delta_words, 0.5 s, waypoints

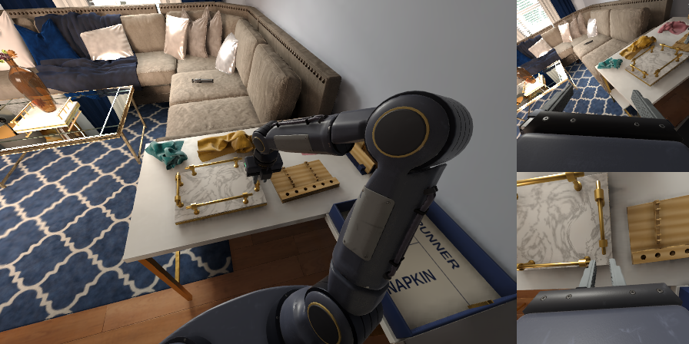R 5 540 460, -10 97 20, 97 5 25, 24. L -551 299 158, 12 42 90, 88 38 -29, 110. Base. Head -19 47. Camera 670, 0 74 68, 100 0 0

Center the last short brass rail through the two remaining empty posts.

R right 13 up 47 near 52 tipaway 0 open 48 L right 0 tipaway 0 B500500500
